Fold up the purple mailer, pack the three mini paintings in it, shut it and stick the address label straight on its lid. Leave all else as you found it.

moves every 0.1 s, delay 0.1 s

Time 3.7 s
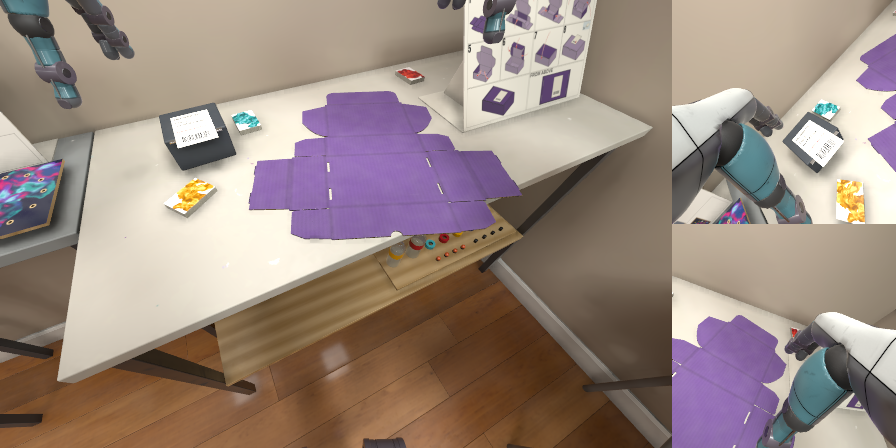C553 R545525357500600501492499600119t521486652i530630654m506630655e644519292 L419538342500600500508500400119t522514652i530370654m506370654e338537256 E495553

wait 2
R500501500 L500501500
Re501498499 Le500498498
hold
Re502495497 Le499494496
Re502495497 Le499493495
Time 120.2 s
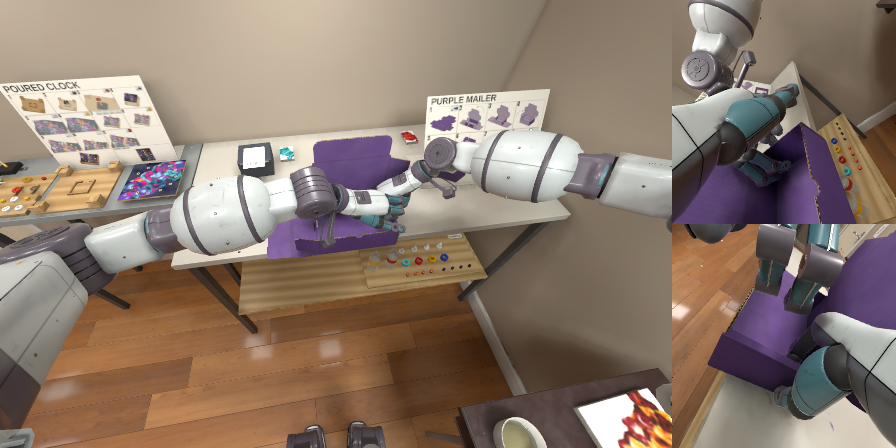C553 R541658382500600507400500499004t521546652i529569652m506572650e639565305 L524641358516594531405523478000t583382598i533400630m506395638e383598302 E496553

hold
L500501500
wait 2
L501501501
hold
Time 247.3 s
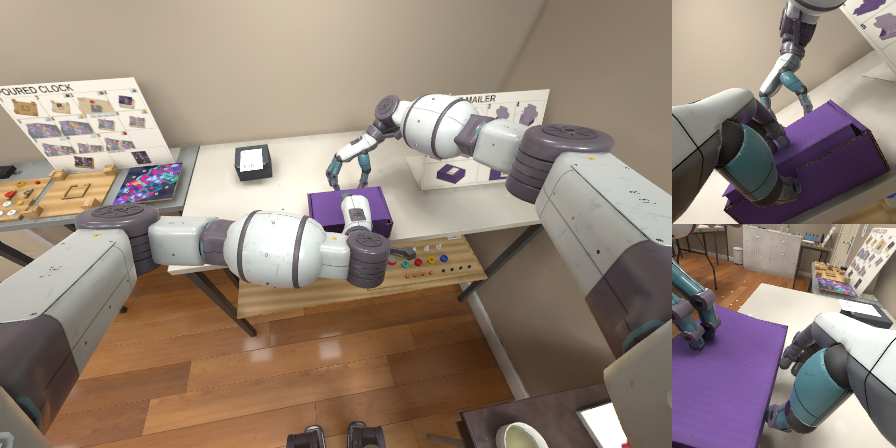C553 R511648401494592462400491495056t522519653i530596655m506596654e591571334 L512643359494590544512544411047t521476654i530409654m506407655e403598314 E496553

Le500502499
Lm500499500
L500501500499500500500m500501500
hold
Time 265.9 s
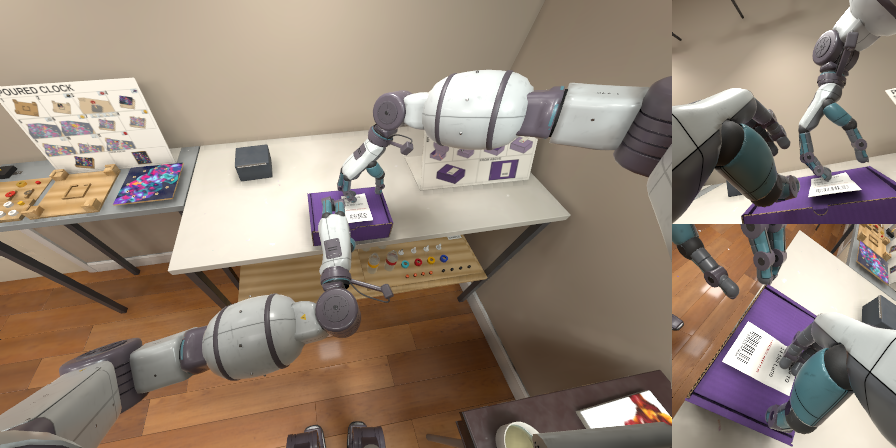C553 R522639386526596503404526491057t522519653i530597655m506596655e617549326 L504630352511552585530579447041t521473653i530411654m506411654e391636264 E496553

L466486502495511509500t500501500i500499500m500499500e445458497
L465485503495511509500t500504500i500496500m500496500e447454496
L465485503495511509500t500501500i500499500m500499500e449450494
Ri500507501 L466486502495511509500t500505500i500495500m500495500e451447491
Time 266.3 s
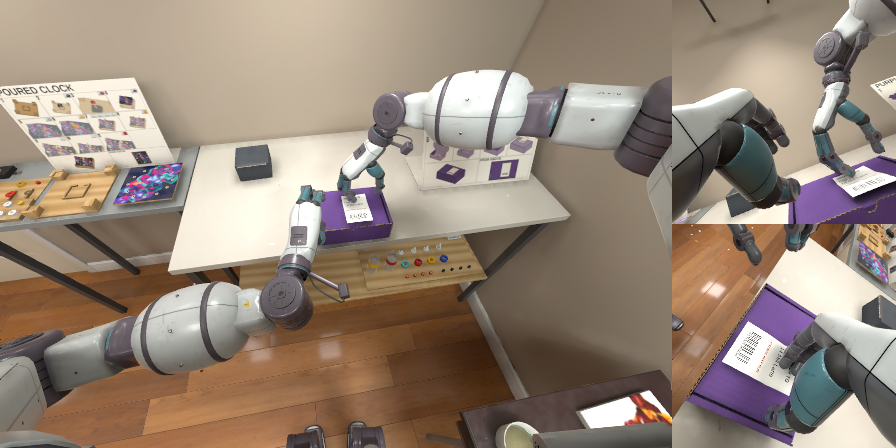C553 R522639386526596503404526491057t522519653i530597655m506596655e617549326 L488622351517560578507578438048t521477653i530408655m506408655e368619263 E496553

Ri500507500 L466485503495511509500t500501500i500499500m500499500e455445488
L466485503495511509500t500504500i500496500m500496500e458444485
Rm500502500 L468486502495510508500t500506500i500494500m500494500e464446483
L480491502497506505500t500510500i500491500m500490500
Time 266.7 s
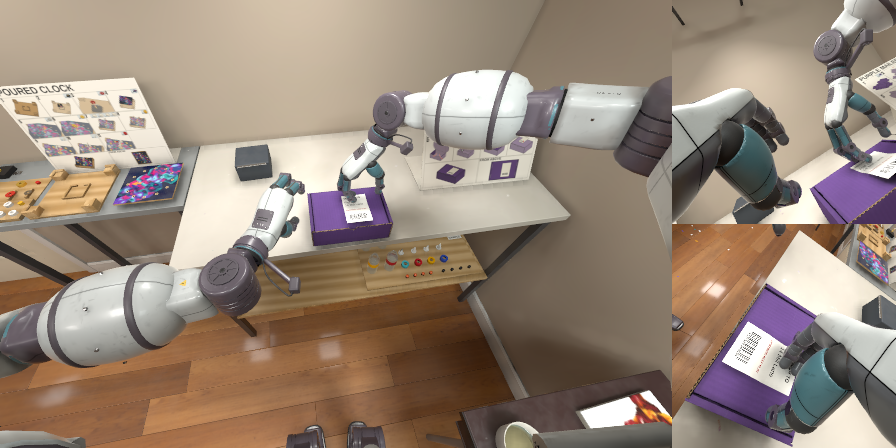C553 R522639386526597503404526491057t522519653i530597655m506596655e617549326 L473616352520568571486573434055t521480653i530404655m506404655e348596259 E496553

Ri500507501 L493497502i500492500
Ri500506501 L500502502499501500500
hold
hold
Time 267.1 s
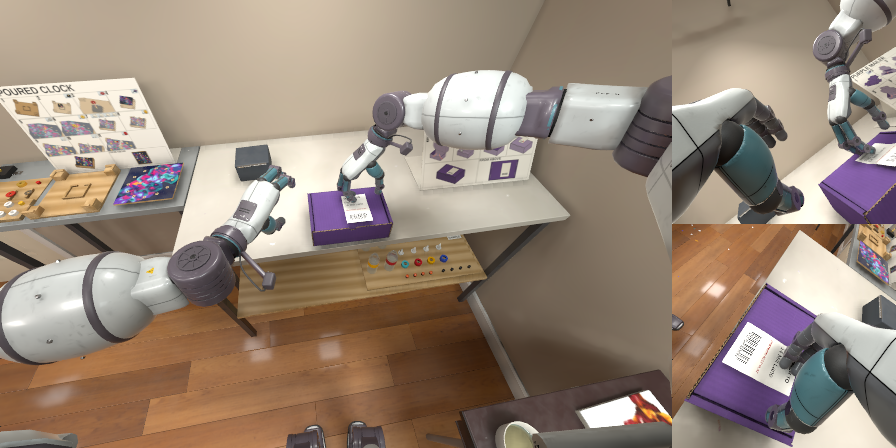C553 R522639387526596503404526491056t522519653i530596654m506596654e617549326 L468614352521571568479571433073t521488653i530395655m506395655e343587256 E496553

hold
hold
L500502502
hold
L500502502
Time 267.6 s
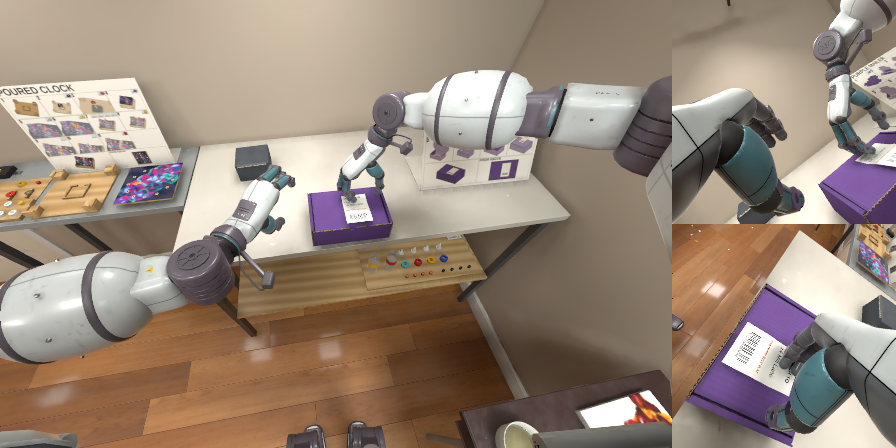C553 R522639387526596503404526491057t522519653i530596655m506597654e617549326 L468614352521571567479571433074t521489653i530394655m506395655e343587256 E496553

hold
hold
hold
R503499496
R504491490
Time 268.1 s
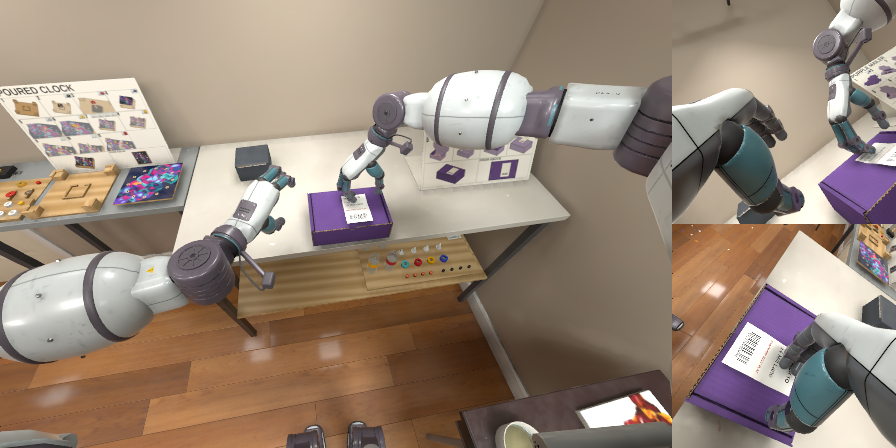C553 R522639386526596503404526491057t522519653i530597655m506597654e617549326 L468615352521571567479571433074t521489653i530394655m506395655e343587255 E496553

R504489480i501504500m500499500
R503492472i500496499e514490491
R505499467i500494499e516493489
R505502469e515497489
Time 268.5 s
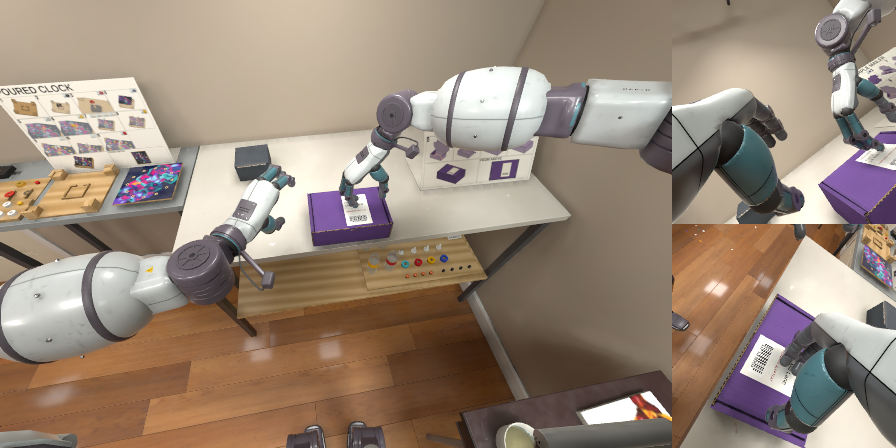C553 R523636378528596503404528491060t522519653i530601655m506597655e622545322 L468614352521571567479571433074t521489653i530394655m506394655e343587255 E496553

R503506480m500499500e509501493
R501511490e503504498
R501514497
R500513499
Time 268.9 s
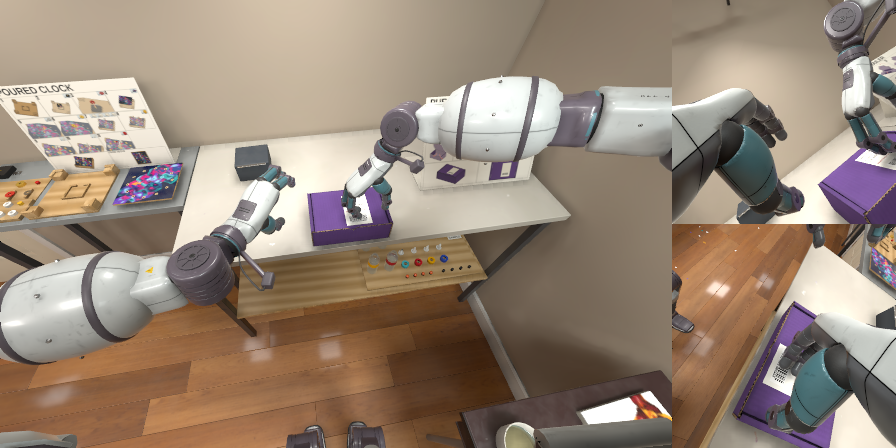C553 R525638369528596503404528491057t522519653i530597654m506596655e626545319 L468614351521571567479571432074t521489653i530394655m506394655e343587255 E496553

R500508499
R501506499
Rm500502500
Ri500502501
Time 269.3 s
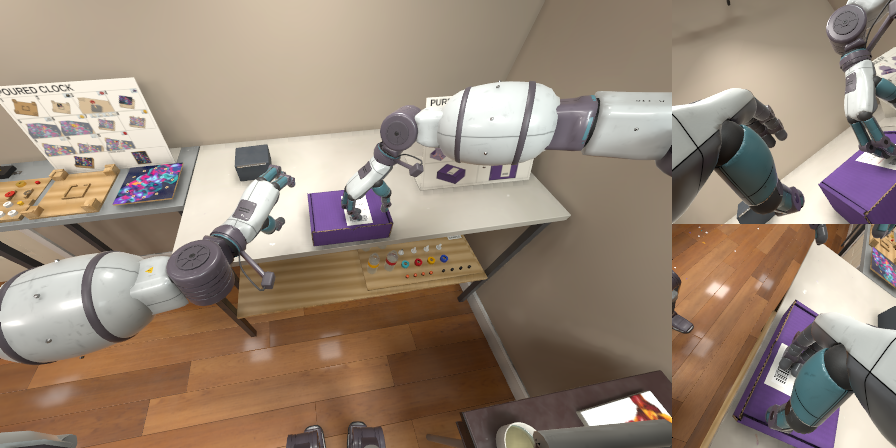C553 R524640369527596503404527491055t522519653i530595654m506594654e626546320 L468614352521571567479571433074t521489653i530394655m506394655e343587255 E496553

Rm500503501
Ri500503501m500503501
R502503500t500499500i500505501m500504501
R503489500500503502500t500498500i501507501m500506501
R505473501500507505500t500499500i501506501 L500500501
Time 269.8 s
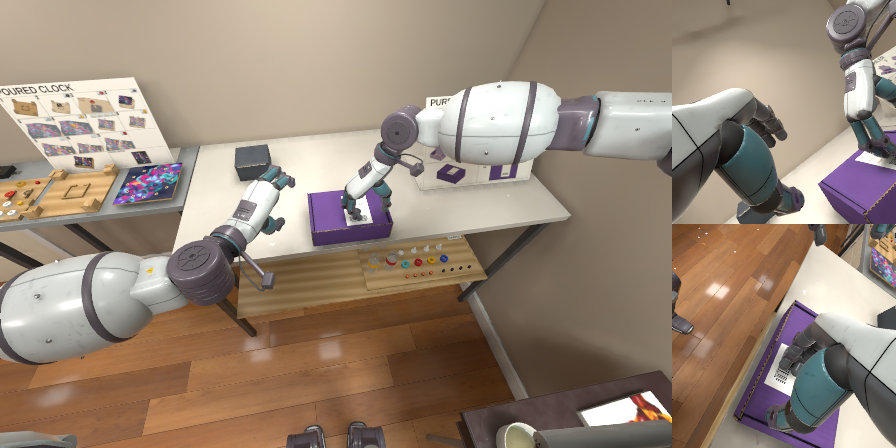C553 R525639369527596503404527491057t522519653i529596655m506597655e627546319 L468614351521571567479571432074t521489653i530394655m506394655e343587255 E496553

R511464502500508507500t500496500i500504500m500504500e522487481
R520468502500508507500t500498500i500500499m500500499
R529475504500508507500t500495500i500502499m500502499
R535480505500509508500t500498500i500500499m500500499
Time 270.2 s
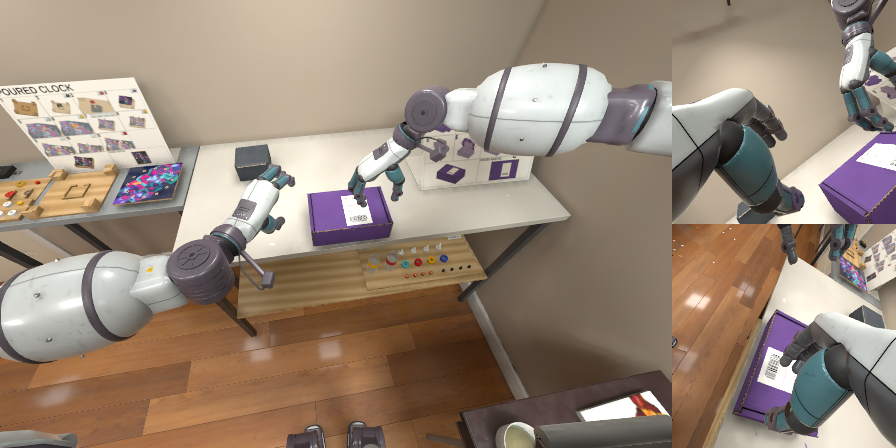C553 R529627369518598501402518501064t522516653i530601655m506601655e635543312 L468614352521571568479571433074t521489653i530394655m506394655e343587255 E496553

R538482506500509508500t500495500i500504500m500504500e530498466
R538482507500508507500t500498500i500501500m500501500
R538481506500508507500t500495500i500504500m500504500
R535483505500508507500t500495500i500505500m500505500
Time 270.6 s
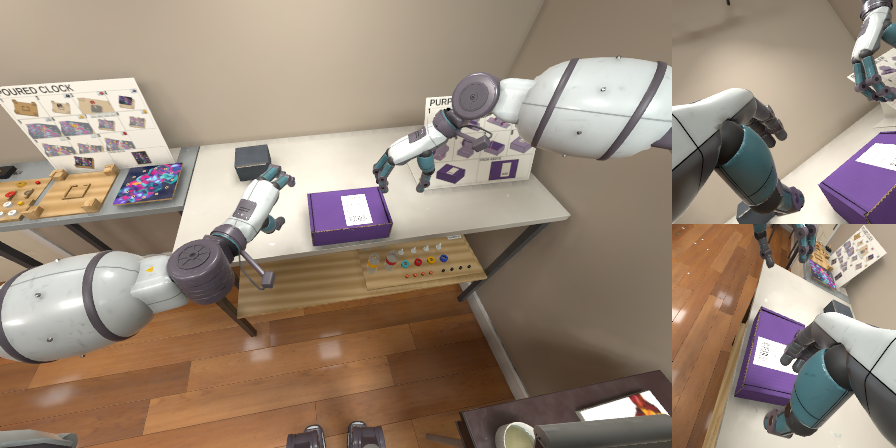C553 R546617372506600500401506515070t521513653i530603655m506604654e648542298 L468615352521571567479571433074t521489653i530394655m506394655e342587255 E496553

R522489503500505504500
hold
R500501501
R499501501500500500500
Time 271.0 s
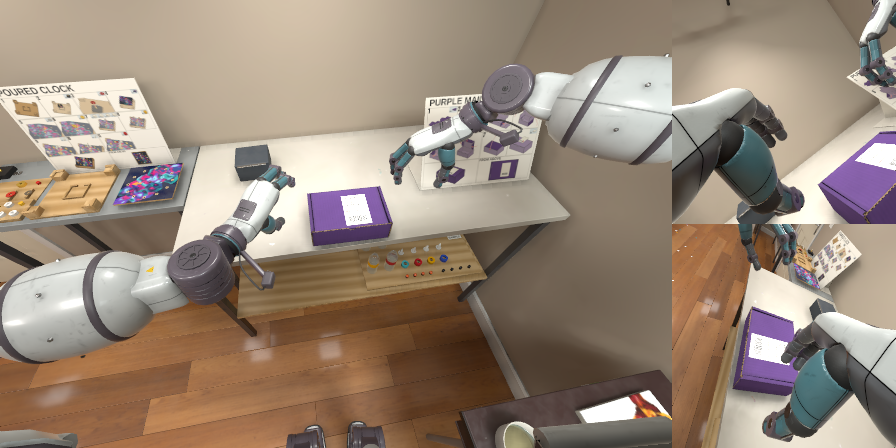C553 R553613373500600500402500521079t521508653i530608655m506608654e653543290 L468615352521571567479571433074t521489653i530394655m506394655e342587255 E496553

hold
hold
hold
hold
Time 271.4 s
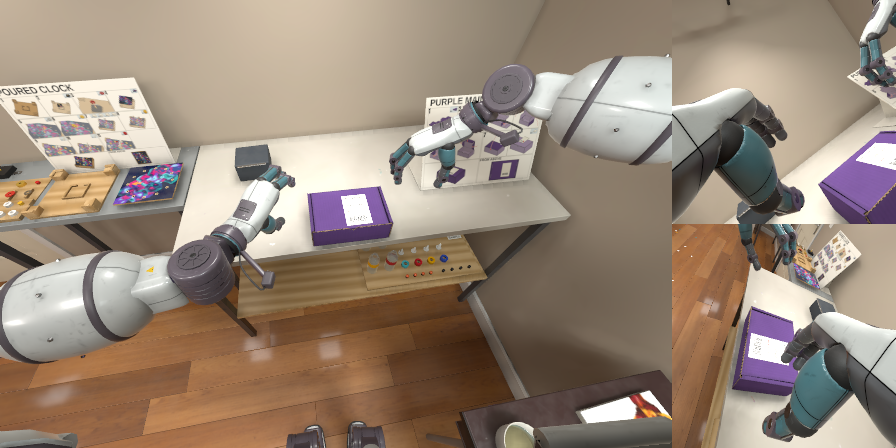C553 R553613373500600500402500521080t521508653i530608655m506608654e654543289 L468615352521571567479571433074t521489653i530394655m506394655e343587255 E496553

hold
hold
hold
hold
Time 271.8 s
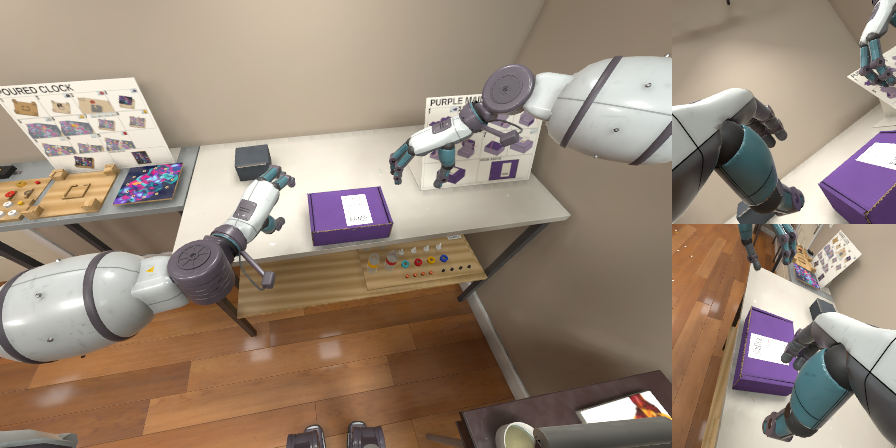C553 R553614373500600500402500521080t521508653i530608655m506608654e654543289 L468615352521571567479571432074t521489653i530394655m506394655e343587255 E496553

hold
hold
hold
hold
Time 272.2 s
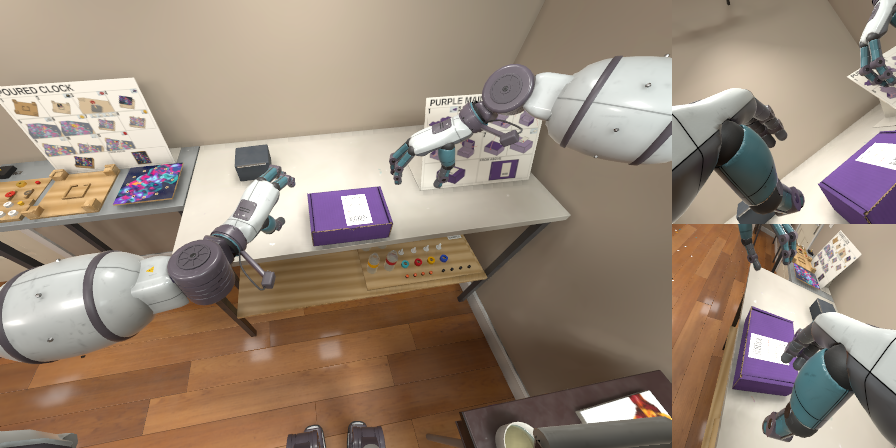C553 R553613373500600500402500521080t521508653i530608655m506608654e654543289 L468615352521571567479571432074t521489653i530394655m506394655e343587255 E496553

hold
hold
hold
hold
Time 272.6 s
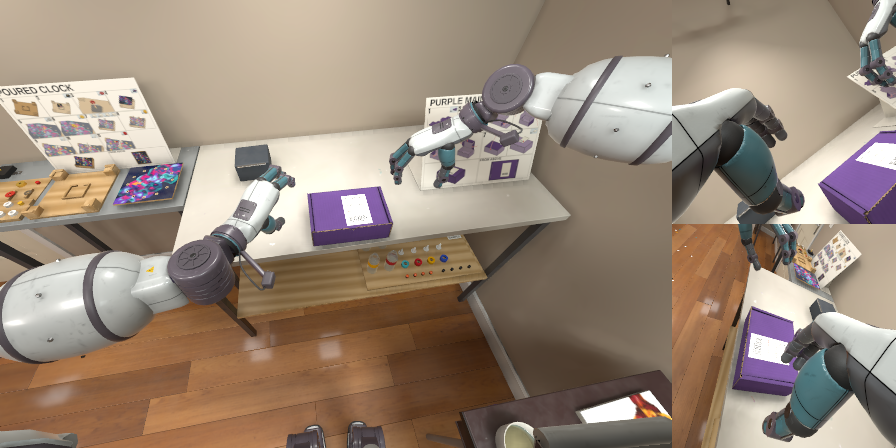C553 R553614373500600500402500521080t521508653i530608655m506608654e654543289 L468615352521571567479571432074t521489653i530394655m506394655e343587255 E496553

done
